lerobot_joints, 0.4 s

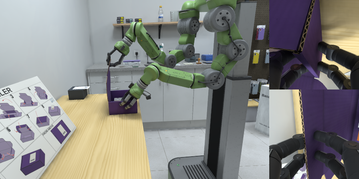R joints -27 9 50 80 26 -124 -119, 618 -5 277, 66 1 -75, -75 0 -66, 0, tips 18 -8 146, 18 7 146, -18 7 145, -18 -8 146. L joints -6 -31 52 84 30 -76 -68, 550 116 57, 63 -20 -75, 13 98 -16, 5, tips 18 12 144, 18 -10 144, -18 -10 144, -18 12 145. Torso joints 722. Base. Camera 552 1085 404, -6 -96 -26, -100 8 -4
{"right_j1.pos": -27.0, "right_j2.pos": 8.5, "right_j3.pos": 49.8, "right_j4.pos": 79.6, "right_j5.pos": 25.8, "right_j6.pos": -123.6, "right_j7.pos": -118.8, "right_grip.pos": 0, "right_thumb_x.pos": 18.0, "right_thumb_y.pos": -8.2, "right_thumb_z.pos": 146.4, "right_index_x.pos": 18.4, "right_index_y.pos": 6.6, "right_index_z.pos": 145.5, "right_middle_x.pos": -18.4, "right_middle_y.pos": 7.1, "right_middle_z.pos": 145.5, "right_ring_x.pos": -18.4, "right_ring_y.pos": -7.6, "right_ring_z.pos": 146.4, "left_j1.pos": -5.7, "left_j2.pos": -30.9, "left_j3.pos": 52.3, "left_j4.pos": 83.9, "left_j5.pos": 30.4, "left_j6.pos": -76.4, "left_j7.pos": -67.9, "left_grip.pos": 4, "left_thumb_x.pos": 18.4, "left_thumb_y.pos": 11.6, "left_thumb_z.pos": 144.4, "left_index_x.pos": 18.4, "left_index_y.pos": -9.7, "left_index_z.pos": 144.3, "left_middle_x.pos": -18.4, "left_middle_y.pos": -9.5, "left_middle_z.pos": 143.8, "left_ring_x.pos": -18.4, "left_ring_y.pos": 11.9, "left_ring_z.pos": 144.6, "t1.pos": 721.9, "forward.pos": 0.0, "left.pos": 0.0, "turn_left.pos": 0.0}

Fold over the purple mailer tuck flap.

{"right_j1.pos": -29.7, "right_j2.pos": 1.2, "right_j3.pos": 44.9, "right_j4.pos": 90.4, "right_j5.pos": 12.5, "right_j6.pos": -108.7, "right_j7.pos": -125.0, "right_grip.pos": 0, "right_thumb_x.pos": 18.1, "right_thumb_y.pos": 5.3, "right_thumb_z.pos": 139.2, "right_index_x.pos": 18.4, "right_index_y.pos": -10.1, "right_index_z.pos": 137.2, "right_middle_x.pos": -18.4, "right_middle_y.pos": -9.7, "right_middle_z.pos": 137.2, "right_ring_x.pos": -18.4, "right_ring_y.pos": 12.3, "right_ring_z.pos": 136.1, "left_j1.pos": -5.7, "left_j2.pos": -30.8, "left_j3.pos": 52.3, "left_j4.pos": 83.8, "left_j5.pos": 30.5, "left_j6.pos": -76.5, "left_j7.pos": -68.1, "left_grip.pos": 0, "left_thumb_x.pos": 18.4, "left_thumb_y.pos": 5.2, "left_thumb_z.pos": 141.7, "left_index_x.pos": 18.4, "left_index_y.pos": 2.1, "left_index_z.pos": 139.3, "left_middle_x.pos": -18.4, "left_middle_y.pos": 1.1, "left_middle_z.pos": 139.2, "left_ring_x.pos": -18.4, "left_ring_y.pos": -2.2, "left_ring_z.pos": 138.8, "t1.pos": 721.7, "forward.pos": 0.0, "left.pos": -0.1, "turn_left.pos": 0.0}
